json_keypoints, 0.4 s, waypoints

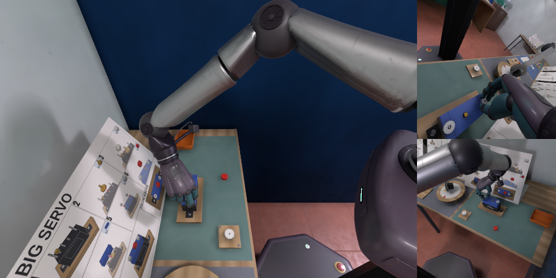R 502 190 91, 0 1 -100, -94 33 0, 9, tips 16 34 125, 24 57 125, 6 59 125, -10 43 56, -22 41 51. Base. Camera 257 384 616, 46 -57 -69, -79 -61 -3
{"arm": {"points": [502.4, 189.4, 211.4, 515.7, 185.6, 91.4, 488.6, 195.0, 91.5], "thumb": [15.6, 34.2, 124.5], "index": [23.9, 56.8, 125.3], "middle": [6.4, 58.9, 124.5], "ring": [-10.0, 43.2, 55.8], "little": [-21.6, 41.3, 51.0]}, "base": [0.0, 0.0, 0.000]}

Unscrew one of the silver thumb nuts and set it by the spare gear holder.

{"arm": {"points": [503.0, 192.2, 210.5, 512.1, 191.3, 90.4, 492.1, 192.0, 90.6], "thumb": [16.4, 54.8, 117.4], "index": [21.8, 47.7, 122.0], "middle": [5.6, 51.1, 121.3], "ring": [-10.3, 42.6, 55.9], "little": [-21.1, 40.8, 51.5]}, "base": [-0.2, -0.1, 0.000]}
